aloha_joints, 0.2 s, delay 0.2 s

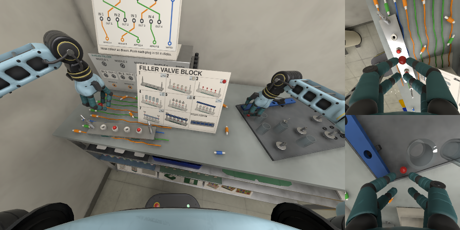R joints 78 63 -86 74 -89 74 23, 546 -417 54, 12 11 -99, -97 24 -9, 24, tips 19 -20 131, 19 20 131, -19 20 131, -19 -20 131. L joints 101 63 -91 105 -83 97 17, 461 284 194, 0 0 -100, 91 -42 0, 13, tips 19 14 131, 19 -15 131, -19 -11 130, -19 9 129. Torso joints 709. Base. Head 0 52. Camera 129 -1 552, 61 0 -79, 0 -100 0
[1.765, 1.101, -1.597, 1.837, -1.449, 1.688, 0.302, 0.12, 0.019, 0.014, 0.131, 0.019, -0.015, 0.131, -0.019, -0.011, 0.130, -0.019, 0.009, 0.129, 1.354, 1.101, -1.496, 1.285, -1.548, 1.287, 0.407, 0.21, 0.019, -0.020, 0.131, 0.019, 0.020, 0.131, -0.019, 0.020, 0.131, -0.019, -0.020, 0.131, 0.709, 0.000, 0.000, 0.000, -0.001, 0.908]

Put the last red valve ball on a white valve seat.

[1.765, 1.101, -1.597, 1.837, -1.449, 1.688, 0.303, 0.00, 0.019, 0.010, 0.129, 0.019, -0.009, 0.129, -0.019, -0.010, 0.130, -0.019, 0.009, 0.129, 1.298, 1.103, -1.496, 1.271, -1.530, 1.206, 0.371, 0.12, 0.019, -0.014, 0.131, 0.019, 0.015, 0.131, -0.019, 0.016, 0.131, -0.019, -0.016, 0.131, 0.709, 0.000, 0.000, 0.000, 0.000, 0.907]
